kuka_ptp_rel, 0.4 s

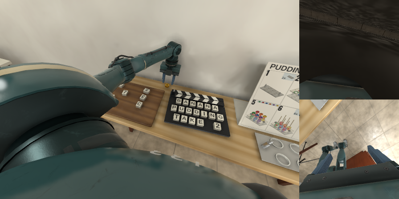R joints 89 78 -67 132 -75 106 -124, 307 -300 246, 0 1 -100, 0 -100 -1, 110. L joints 64 37 -54 52 61 -92 32, 583 386 44, -1 2 -100, 42 -91 -2, 46. Torso joints 433. Base. Head 45 47. Camera 86 56 510, 48 48 -74, 70 -71 0

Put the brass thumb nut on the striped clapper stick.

L: PTP_REL {A1 -0.14, A2 -0.15, A3 0.01, A4 -0.37, A5 -0.05, A6 0.26, A7 0.02}
